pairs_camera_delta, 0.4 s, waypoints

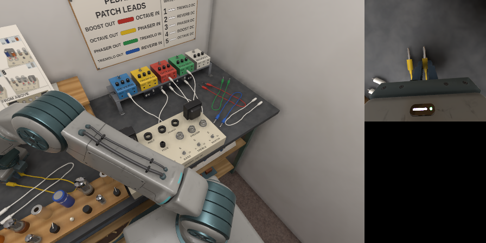R -626 199 685, -35 57 75, 15 -75 64, 13. Base. Head -30 50. Camera 666, 0 -65 -76

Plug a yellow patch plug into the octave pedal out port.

position x=+112 y=-97 z=+13 rotation rx=-0.4 ry=+4.4 rz=+4.6 grip=-13 | base forward=+0 left=+0 turn_left=+0.0
